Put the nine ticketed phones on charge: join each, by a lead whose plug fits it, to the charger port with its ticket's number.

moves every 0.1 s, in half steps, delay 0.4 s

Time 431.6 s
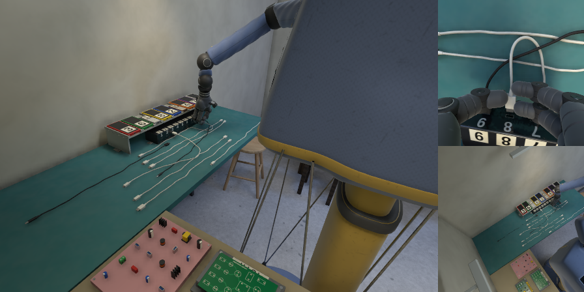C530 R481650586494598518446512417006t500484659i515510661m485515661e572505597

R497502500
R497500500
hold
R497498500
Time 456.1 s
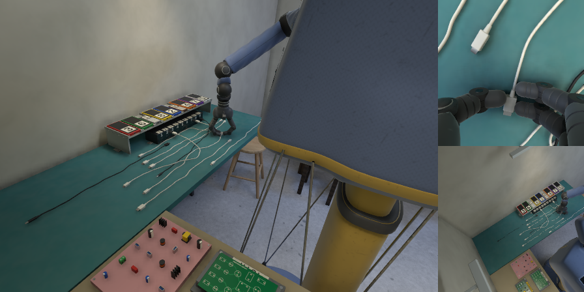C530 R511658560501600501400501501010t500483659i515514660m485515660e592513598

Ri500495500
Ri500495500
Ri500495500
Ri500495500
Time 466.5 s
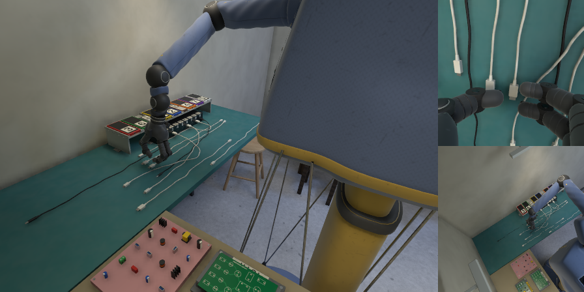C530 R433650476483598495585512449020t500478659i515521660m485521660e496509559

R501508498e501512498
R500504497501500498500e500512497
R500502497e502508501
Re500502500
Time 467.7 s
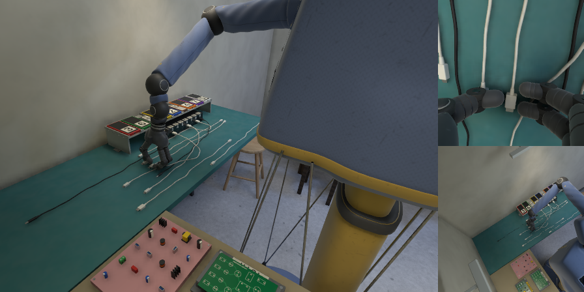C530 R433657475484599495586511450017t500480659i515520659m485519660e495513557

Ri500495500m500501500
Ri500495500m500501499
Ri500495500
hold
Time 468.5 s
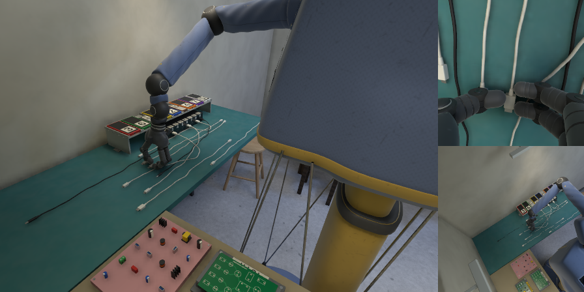C530 R433657475484599495586511450010t500481659i515512660m485516660e495513557

Ri500495500
Ri500495500
Rt500501500i500499500
Rt500505498i500497498m500497499
Rt500510495i500494496m500493497
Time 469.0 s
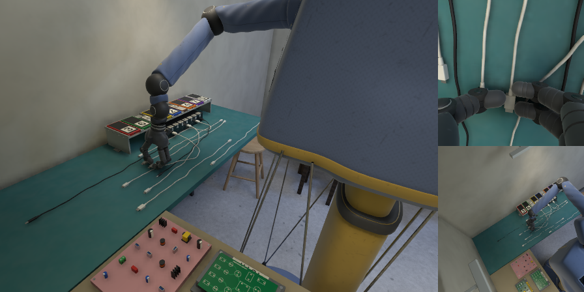C530 R433657475484599495586511450009t500481659i515509660m485516660e495513557

Rt500513493i500490494m500490495
hold
Rm500491496
hold
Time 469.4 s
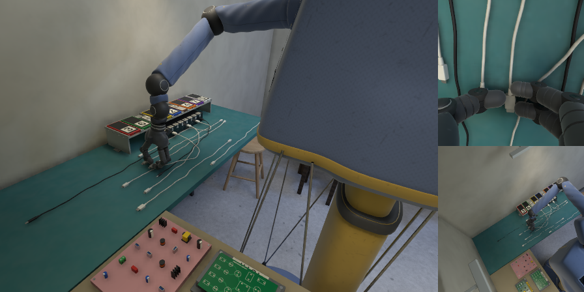C530 R433657476484599495586511450007t500482658i515509660m485515660e495513557

R501500498i500489494
R503494500
R503484503499502502500
R511478515499504502500t500511494i500489494
R520478529500504500500t500509496i500491496m500493497
R529480547500508500500i500491495
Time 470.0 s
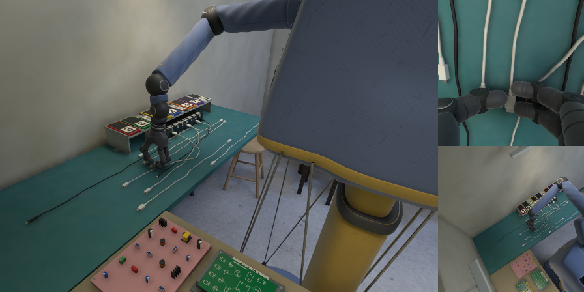C530 R433657476484599495586512450006t500484658i515509661m485515660e495513557

R536484563500516500500e551482548
R541484573500528500500m500492496
R537482575501540498500
R529482568501550498500t500510494i500490494m500491496
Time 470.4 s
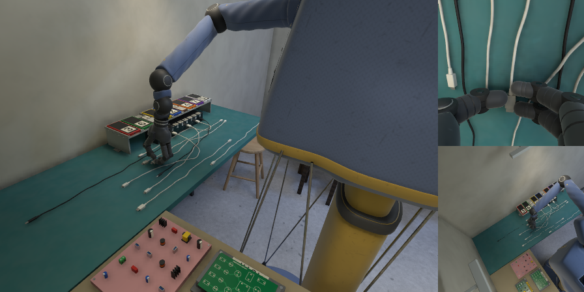C530 R436653481483598495584512448006t500484659i515509661m485515660e499511561

R521482559500554500500t500512493i500489493m500490495
R516482550498556499500t500513493i500488493m500489495e532496521
R513480544498556499500
R511480543501558498500
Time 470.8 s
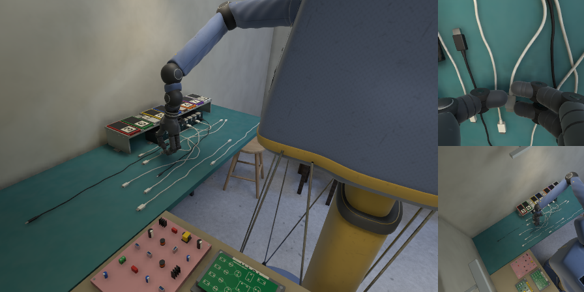C530 R445649499483598500564512424006t500484659i515509662m485515660e514507574

R513482544501558498500i500487492m500489494
R513482547500558500500e524498515
R518482551500556500500e527492517
R526482560500554500500
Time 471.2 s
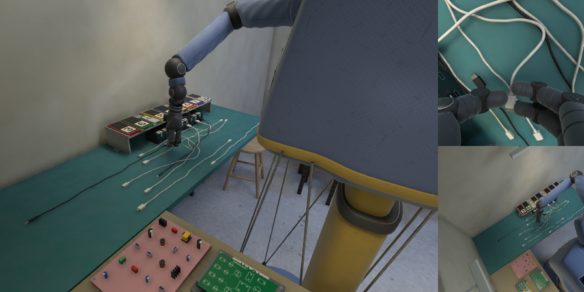C530 R448646509484599505532510406005t500484659i515509662m485515661e520507577

R531484570501554498500
R539488582501548498500
R547490588500542500500e571492533
R556494593502534501500e583488538
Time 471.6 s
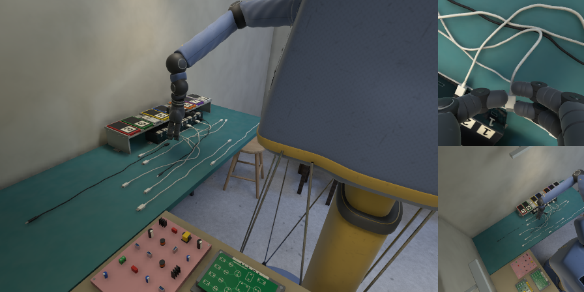C530 R451642521488599511488509401005t500484659i515509662m485515661e525506581

R562496595502524501500t500512493i500488493e591496534
R563500594501516498500t500509495i500490494m500491496e593498532
R563504594501510498500e595498529
R556512583e583502522
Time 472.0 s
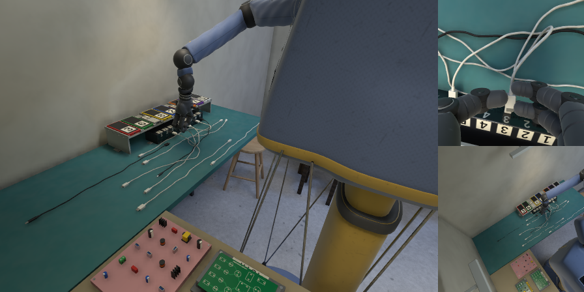C530 R461640540492599514454509412005t500484659i515509662m485515661e539504587

R545520571e567504516
R524526556e542514509
R505530541e516516503
R494524526e500512500
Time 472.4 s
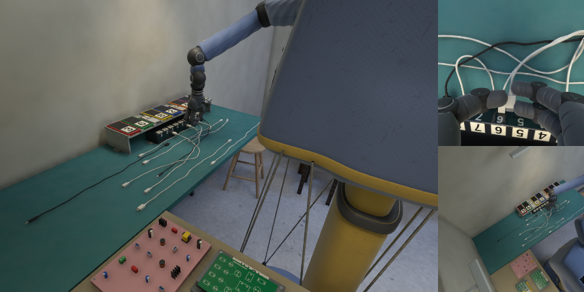C530 R476642564494599515445509417005t500484659i515509662m485515661e563503596

R489516514t500511494i500489494m500491495e491510498
R493508505
R498500499t500510494i500490494
hold
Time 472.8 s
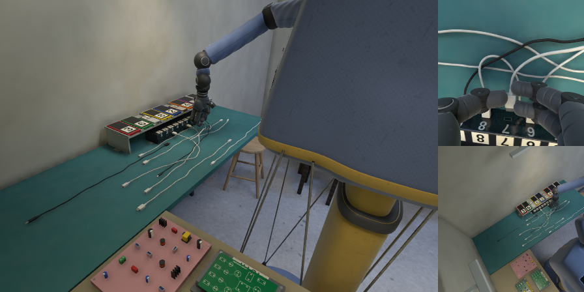C530 R479648573494599515445510417005t500484659i515509662m485515661e568505596

hold
hold
hold
hold
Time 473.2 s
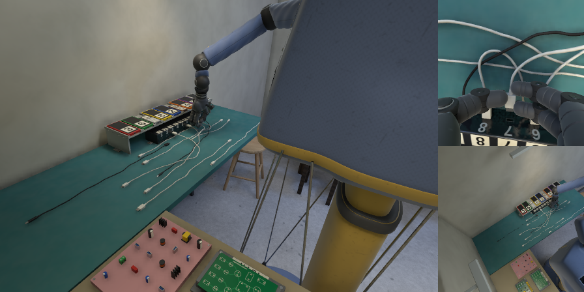C530 R478650575494599516445510417005t500484659i515509662m485515661e567506596

R498496499499498502500
R496496502497498503500
R491496505497498503500
R488496505497498503500
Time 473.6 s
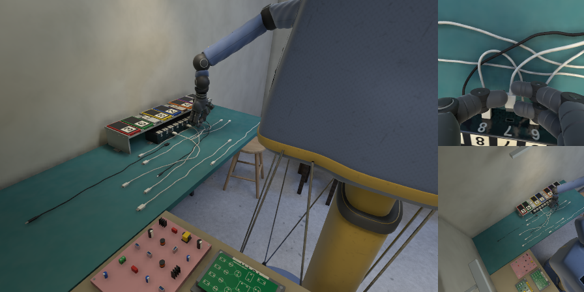C530 R478650575494599516445510417005t500484659i515509662m485515661e567506596

R486496507499500504500
R486498507499500504500
R489500504
R492502504
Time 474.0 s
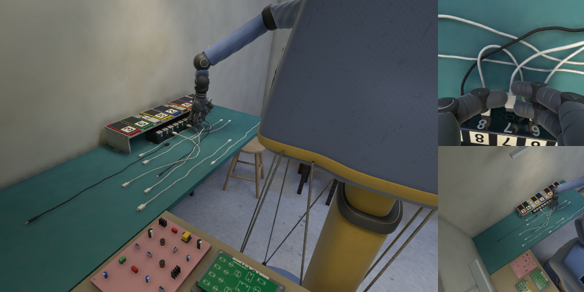C530 R476650576492599514446508416005t500484659i515509662m485515661e568506596

R496502502
R497500500
R497498500
R498498499
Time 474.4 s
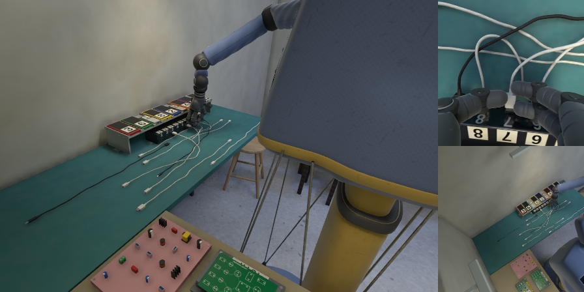C530 R473651578490599513446506416005t500484659i515509662m485515661e568507596

R496498499
R494498501
R494496501t500511494i500489493
Rt500512493i500488493m500490495
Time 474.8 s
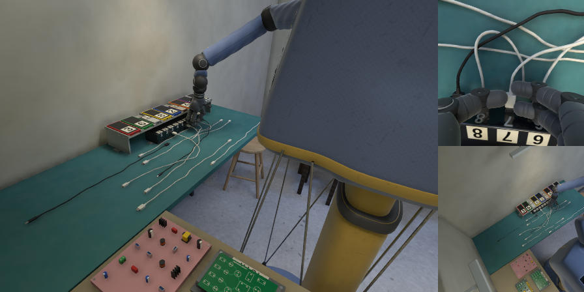C530 R472651578490599513446506416005t500484659i515509662m485515661e568507596

Rt500513492i500487492m500489494
hold
Rt500516491i500485491m500487493
R494496501t500520487i500482488m500483490
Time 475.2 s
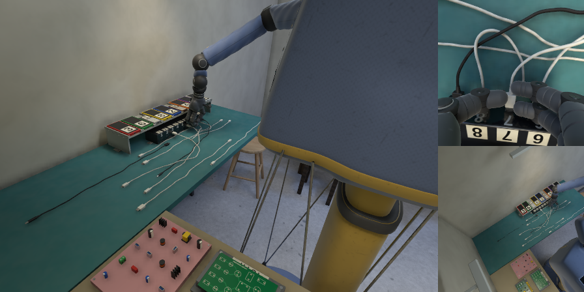C530 R472651579490599513446506416005t500484659i515509662m485515661e567507596

R493496502i500481488
R489496504i500481487
R488496505
R485496506t500521486
R484496507m500482490
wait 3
